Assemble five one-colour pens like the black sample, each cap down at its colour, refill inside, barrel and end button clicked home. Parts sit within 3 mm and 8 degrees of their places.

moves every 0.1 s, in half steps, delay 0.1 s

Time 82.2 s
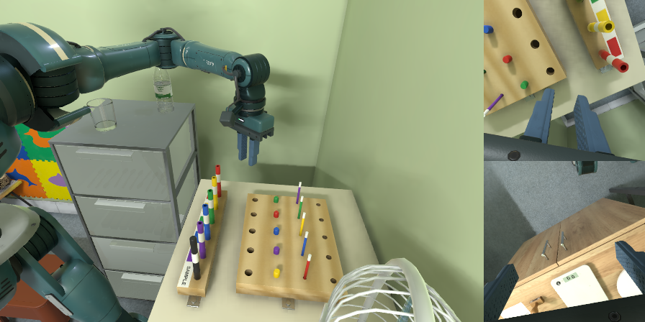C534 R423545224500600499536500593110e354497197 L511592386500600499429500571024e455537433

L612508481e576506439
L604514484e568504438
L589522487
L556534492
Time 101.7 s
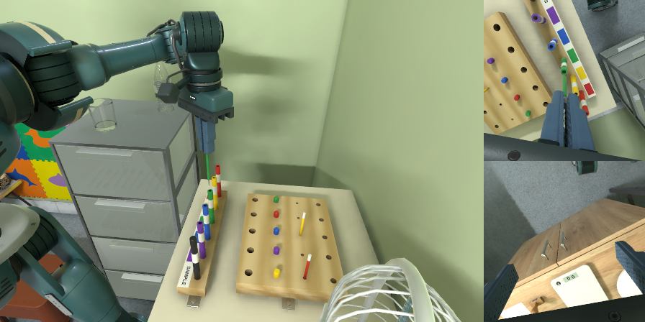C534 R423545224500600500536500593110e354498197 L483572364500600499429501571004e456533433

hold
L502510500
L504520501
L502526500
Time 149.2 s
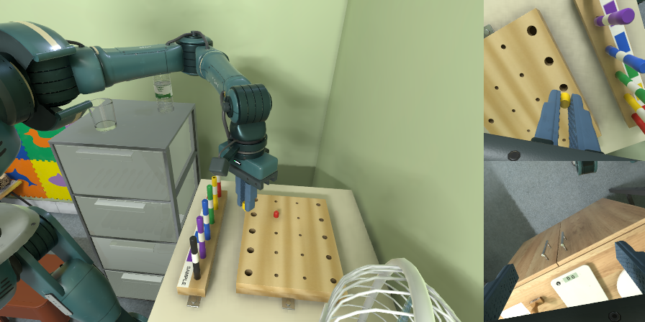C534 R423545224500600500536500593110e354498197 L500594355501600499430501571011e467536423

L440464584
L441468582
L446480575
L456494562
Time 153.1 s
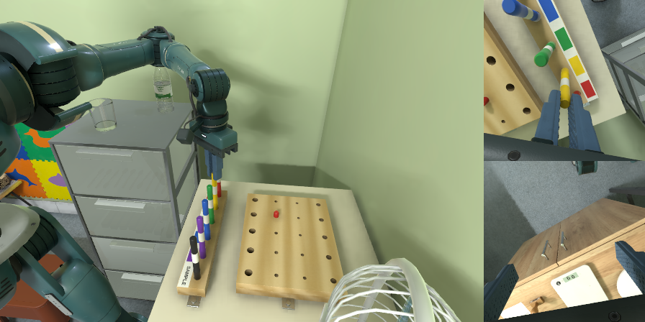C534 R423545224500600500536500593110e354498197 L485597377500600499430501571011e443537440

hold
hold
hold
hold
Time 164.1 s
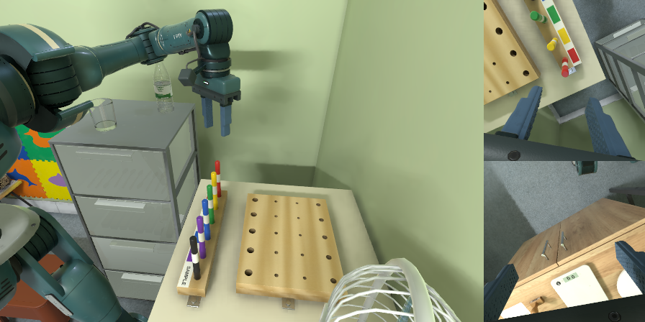C534 R423545224500600500536500593110e354498197 L486573389500600499430501571050e436536443

done
